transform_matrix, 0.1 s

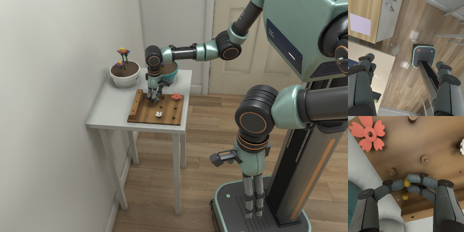R 482 -354 22, 0 -1 -100, 59 81 0, 4, tips 0 -12 129, 12 9 131, -12 9 130. L 372 361 336, 0 0 -100, 0 -100 0, 126, tips 0 75 145, 12 -74 147, -12 -74 147. Base. Camera 586 713 931, -12 -71 -69, -98 19 -2
right matrix: -0.806 0.592 0.002 0.482 0.592 0.806 -0.006 -0.354 -0.005 -0.003 -1.000 0.022; gripper: 0.004; thumb: 0.000 -0.012 0.129; index: 0.012 0.009 0.131; middle: -0.012 0.009 0.130
left matrix: 1.000 0.000 -0.002 0.372 0.000 -1.000 -0.001 0.361 -0.002 0.001 -1.000 0.336; gripper: 0.126; thumb: 0.000 0.075 0.145; index: 0.012 -0.074 0.147; middle: -0.012 -0.074 0.147
base: 0.000 0.000 0.000

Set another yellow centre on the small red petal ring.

right matrix: -0.766 0.643 0.000 0.482 0.643 0.766 -0.006 -0.357 -0.004 -0.004 -1.000 0.053; gripper: 0.001; thumb: 0.000 -0.010 0.128; index: 0.012 0.008 0.130
left matrix: 1.000 0.000 -0.003 0.372 0.000 -1.000 -0.001 0.361 -0.003 0.001 -1.000 0.336
